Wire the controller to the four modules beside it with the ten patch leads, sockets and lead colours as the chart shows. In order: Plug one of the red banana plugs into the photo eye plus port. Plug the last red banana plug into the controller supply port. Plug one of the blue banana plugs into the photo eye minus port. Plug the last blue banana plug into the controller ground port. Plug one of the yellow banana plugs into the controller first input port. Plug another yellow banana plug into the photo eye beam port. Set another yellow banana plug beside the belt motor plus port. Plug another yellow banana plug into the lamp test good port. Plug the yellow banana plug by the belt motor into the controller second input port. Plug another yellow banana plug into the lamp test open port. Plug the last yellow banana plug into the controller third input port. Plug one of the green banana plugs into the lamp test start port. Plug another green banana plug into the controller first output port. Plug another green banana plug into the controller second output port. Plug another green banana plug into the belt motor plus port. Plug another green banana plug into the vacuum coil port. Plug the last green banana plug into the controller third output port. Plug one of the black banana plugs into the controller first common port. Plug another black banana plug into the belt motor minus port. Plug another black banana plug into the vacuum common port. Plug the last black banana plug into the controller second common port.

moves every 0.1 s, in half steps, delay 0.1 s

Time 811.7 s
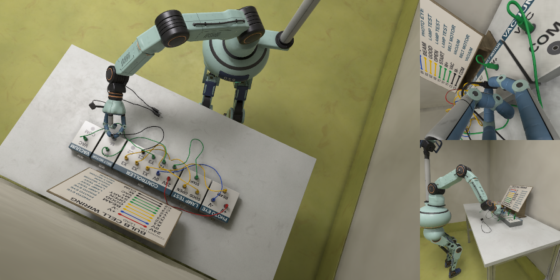C572 R431857364490543410516590542018t500529601i508501642m486505644e493765434

R501500501
R501502501
R501504501
R501508501
R500510500
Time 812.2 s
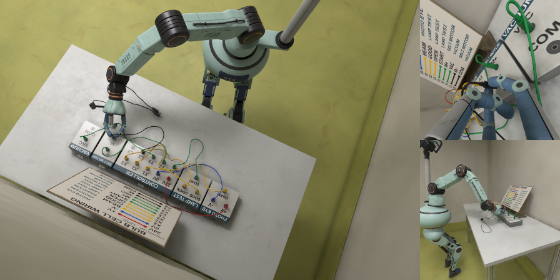C572 R432858364490543410516590542018t500529601i508501642m486505644e493765434

R500510500
R500510500
R500510500
R500508500
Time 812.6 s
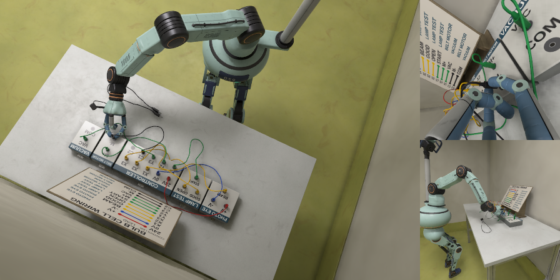C572 R432860364490543410516590542018t500529601i508500642m486505644e492767434

hold
hold
hold
hold
R501504501500498500500
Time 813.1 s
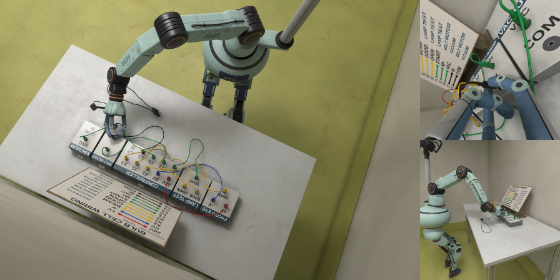C572 R432860364490543410516590541018t500529601i507500642m486504644e492767434

R501510501
R500514500
hold
hold
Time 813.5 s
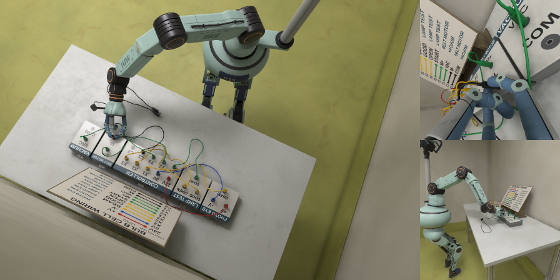C572 R432862364491543410515590541018t500528601i507499642m486503644e492768434

hold
Rt500499499i506504500m494504499
hold
Ri506503500m494503499
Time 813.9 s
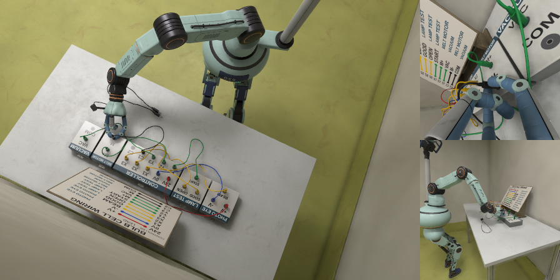C572 R432862364491543410515590542020t500528601i509501641m484504643e491769434

Ri509506502m495504501
Rt500500501i507506504m500503503
Rt500501502i503505504m504501502
Rt500501501i499503503m505500502
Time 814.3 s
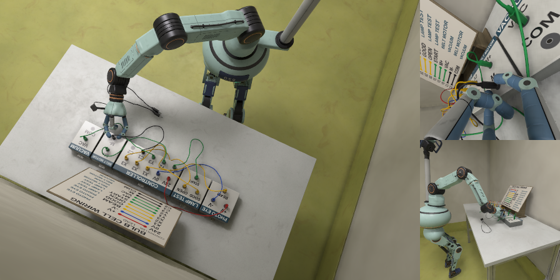C572 R432862364491543410515590542030t500528601i518507644m479509644e491769434

Rt500500498i498503502m503500501
Ri496503502m501501501
Ri496504502
Ri497505502
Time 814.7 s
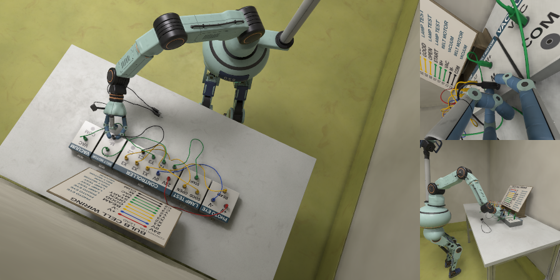C572 R432862364491543410515590542028t500528599i516509647m483509646e491769434

Ri499504500
R501500499501500501500t500500501i501504499
R503488497503498506500t500500502i505504499
R504474496506496508500i507503499
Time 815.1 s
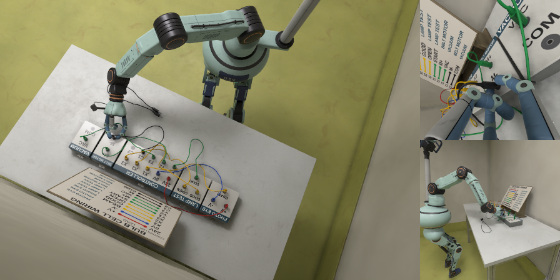C572 R432862364490544411514589542028t500528600i515511647m483510646e492768434

R504466496507494510500t500500502i504499499
R504470496507494510500i500497500m500500501
R501480496i497497500
hold
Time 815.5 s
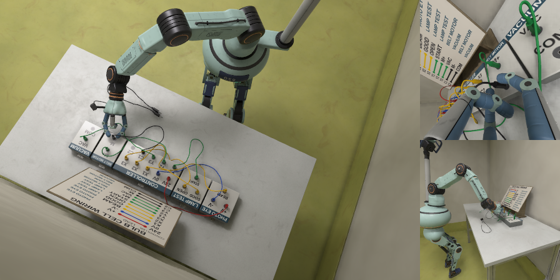C572 R433856363491547412506588547031t500528602i519511646m483510647e495762433

Ri498499500
hold
Ri494497500m506496500
Ri493496500m508496499
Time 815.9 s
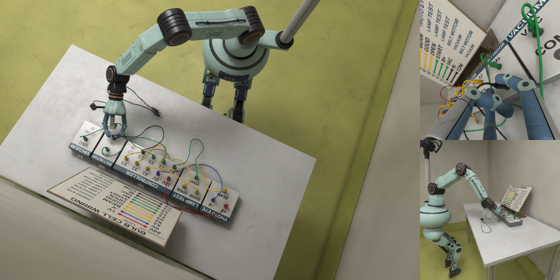C572 R433855363491547412506588547028t500528602i517509646m483510647e495762433

Ri492496499m508495498
Ri491495498m509495497
Ri493496498
Ri490495496m509495497
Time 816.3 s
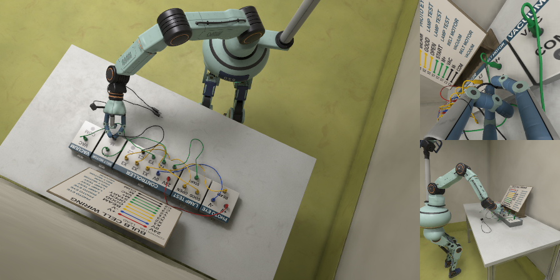C572 R433855363491547412506588547017t500528602i510505647m491505646e495762433

Ri489495495m511495496
Rt500500498m512496495
Rt500500497m515496492
Rm516497492
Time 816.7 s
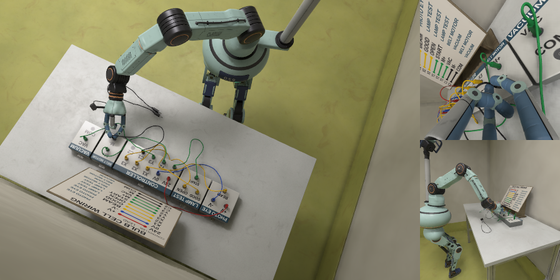C572 R433855363491548412506588547015t500528601i509504647m492503647e495762433

hold
hold
hold
R499510501
R499520501
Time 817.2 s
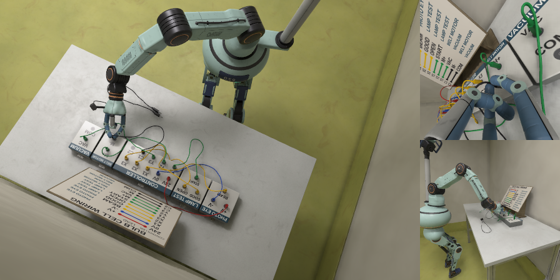C572 R433855363491547412506588547015t500528599i510503647m493503647e495762433

R499524501
R500526500
R500528500m505508498
R500528500t500499499
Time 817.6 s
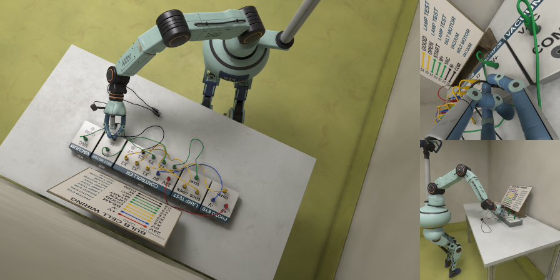C572 R433858363491547412505588546015t500528599i510496645m493495644e494764433

R500526503m503511499
R500518503m505510499
R501514504t500500501m507509500
Rm509508501
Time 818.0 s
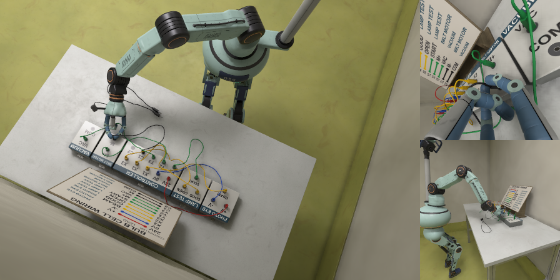C572 R432860364490547412505588546016t500527598i507494644m489495643e493766433

hold
hold
R500492500
R500476497
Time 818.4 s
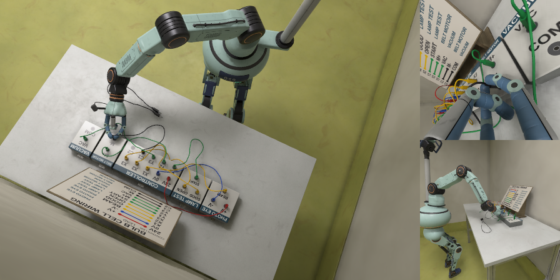C572 R433860364490547412505588546016t500527600i508494644m490495644e493766433

R501478499
Rt500500499m508500497
Rm512497493
Rm512496493
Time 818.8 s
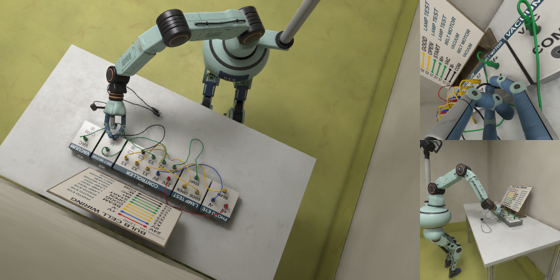C572 R433857363491548412506588547015t500527599i508504647m491505647e494763433

hold
Rt500500501
R499496501t500501502
hold
R500496503
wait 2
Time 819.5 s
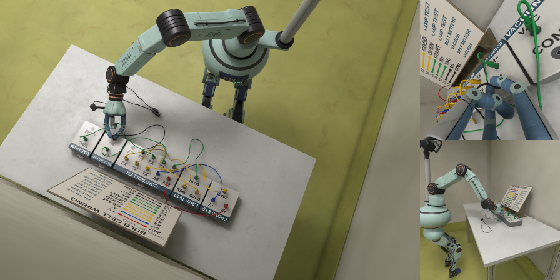C572 R433857363491547412506588547016t500528601i508504647m491505647e494763433

Rt500499499i506504500m494503500
hold
Ri506503499m494504499
Ri506503499m494504499
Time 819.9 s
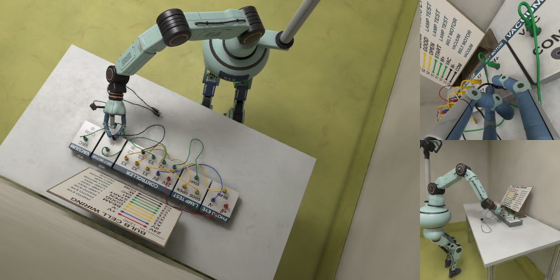C572 R433856364491547412506588547022t500527600i512507647m487508647e495763433

Ri507504500m494504500
Rt500501501
Rt500501502m498501501
R500500500t500501502i501501500
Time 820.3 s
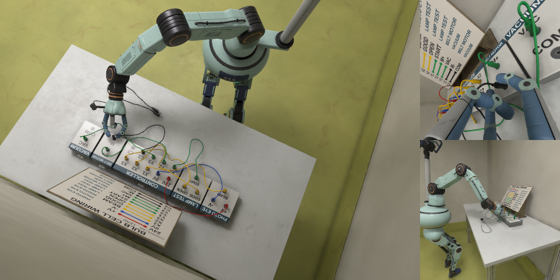C572 R433857364491547412506588547033t500528601i520511647m481512646e495763434

Rt500500502
Rt500500501
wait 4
R500502500
hold
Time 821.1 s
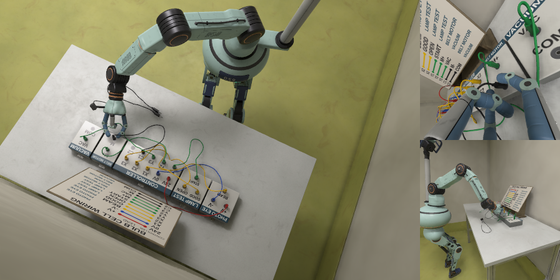C572 R433857364491547412506588547033t500528602i520511647m481512647e495763434

R500502497
hold
R500500500
hold
R502492516501502499500
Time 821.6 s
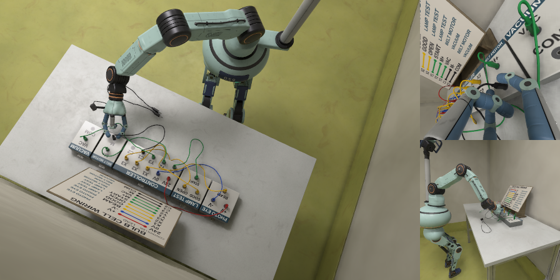C572 R433857363491547412506588547033t500528602i520511647m481512647e494763433

R506478542503508497500
R506468556504506501500
R506470551504496510500
R505478538506488520500
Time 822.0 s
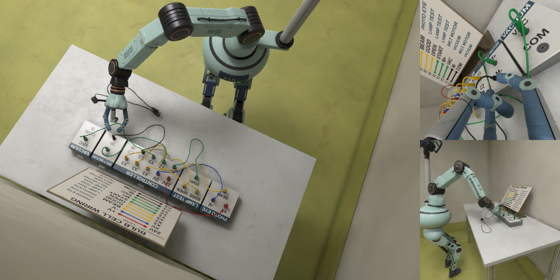C572 R433853371487549414508587548033t500528602i520511647m481512647e496756437

R503486525506482525500
R502490521507478530500
R504496518507476530500
R506498517509476528500
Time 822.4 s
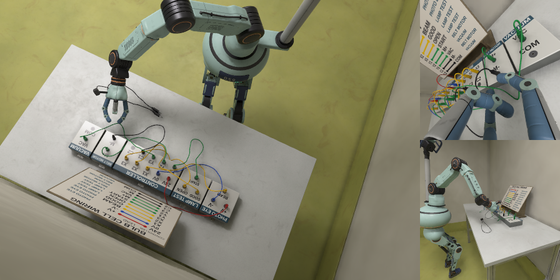C572 R434849379489551415482583552033t500528602i520511647m481512647e498752441

R506500517507476527500
R507502518506474528500
R509502517506474528500
R507502515506474528500
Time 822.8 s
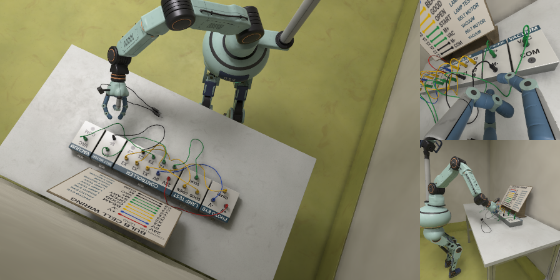C572 R436849382493554416458575551033t500528602i520511647m481512647e498751443

R509504514507474527500
R509504514507474527500
R507504515505474527500
R507504515505472527500
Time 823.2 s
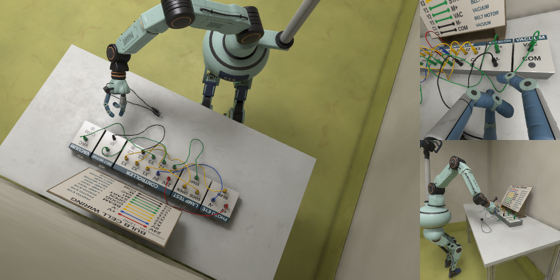C572 R438850385497557418434561544033t500528603i520511647m481512647e498751444

R509504514505472527500
R507504513505472527500
R507504513505472527500
R507504513503472525500
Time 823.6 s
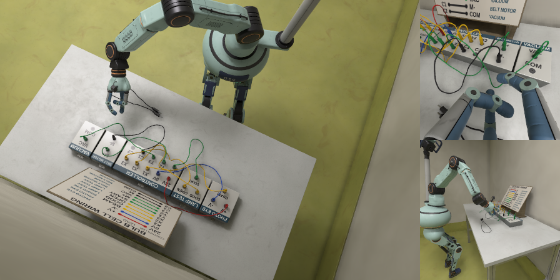C572 R440851389502559420415544530033t500528602i520511647m481512647e497751445

R507504513503472525500
R507506513503472525500
R507506513502472524500
R509506514502470524500
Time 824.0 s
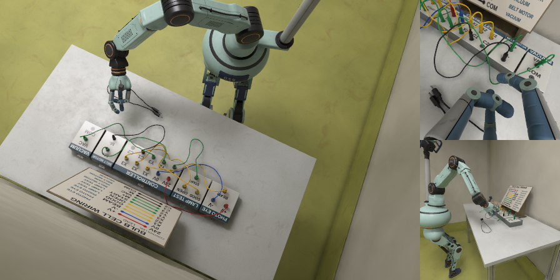C572 R441852391506562422404525512033t500528602i520511647m481512647e497751446

R509504514503470525500
R509504511502470524500
R507506510502470524500
R507506513502470524500
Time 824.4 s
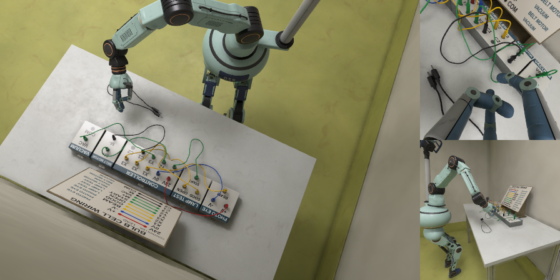C572 R443853394511565425401506490033t500528602i520511647m481512647e497751447

R507504513500470523500
R507504510500470523500
R509506511500470523500
R509506511499468521500
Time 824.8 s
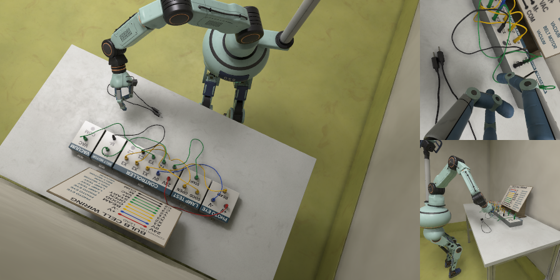C572 R445855397516568429406488468033t500528602i520511647m481512647e496751447

R507506513499468521500
R507506513499468521500
R507504510499468521500
R507504510499468521500
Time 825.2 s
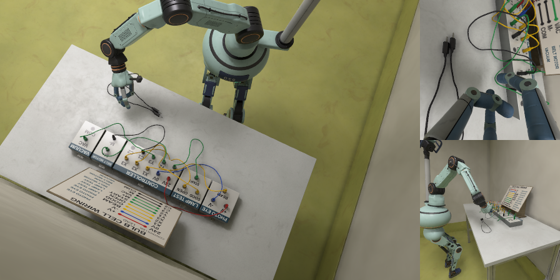C572 R447856400521571432420473446033t500528603i520511647m481512647e496751447

R509506511497468520500
R509506511497468520500
R507506513497468520500
R507506513497468520500
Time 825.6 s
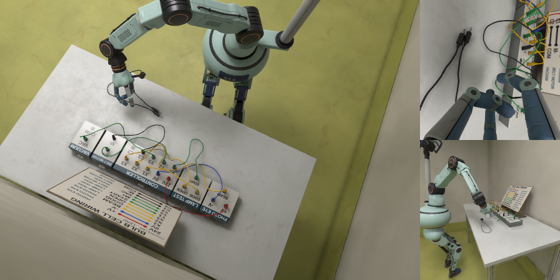C572 R449857402525573437441460430033t500528602i520511647m481512647e496752447

R507506513497466520500
R509506511496466518500
R509506511497466517500
R509506511497466517500
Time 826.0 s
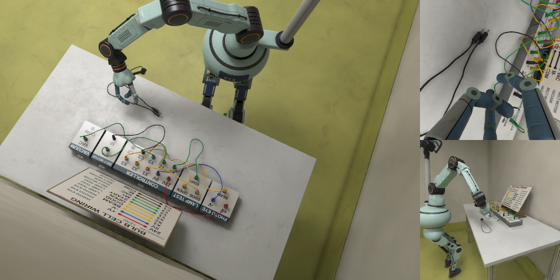C572 R451859405529576442467451419033t500528603i520511647m481512647e495752447

R509506511496466516500
R507506513496466516500
R507506513495466517500
R510506513495464514500
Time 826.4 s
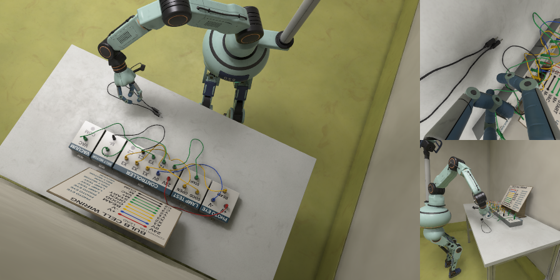C572 R452860408534578448495446416033t500528602i520511647m481512647e495753447

R510508513495464514500
R507508513495464514500
R507508513495464514500
R509508514494466511500
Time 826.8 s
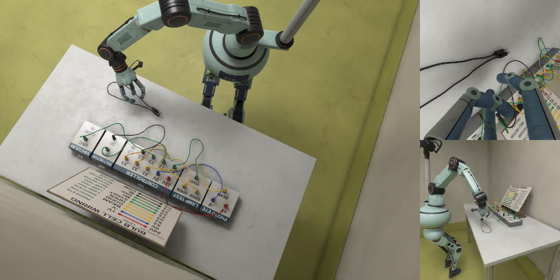C572 R455862411538580454524444421033t500528602i520511647m481512647e495753447

R510508513494466511500
R509510514494464511500
R509510514493464510500
R509512511492462509500
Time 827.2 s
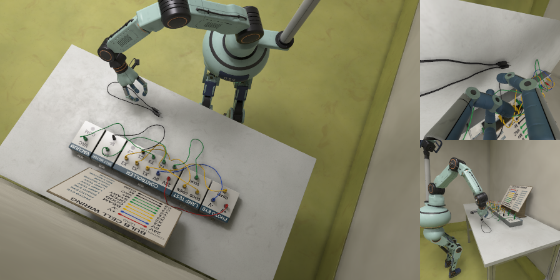C572 R457864414542582461549444433033t500528602i520511647m481512647e494754446

R504516507492462509500
R503524503494470506500
R501536501499484501500
R500532500
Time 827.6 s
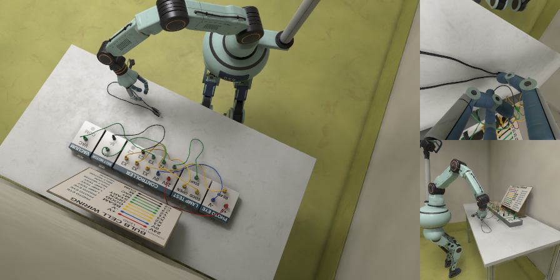C572 R458868416546583468568444452033t500528602i520511647m481512647e493758445

R500516500500498500500
hold
hold
hold
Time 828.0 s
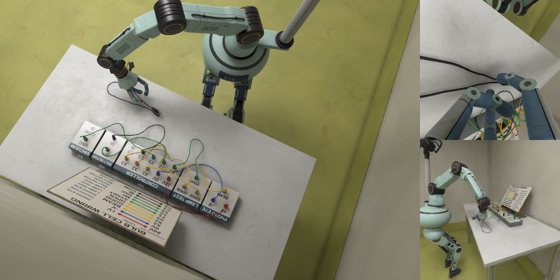C572 R458872416547583470569444455033t500528603i520511647m481512647e491761444

R501514504
R506528508
R504530507
R501526501
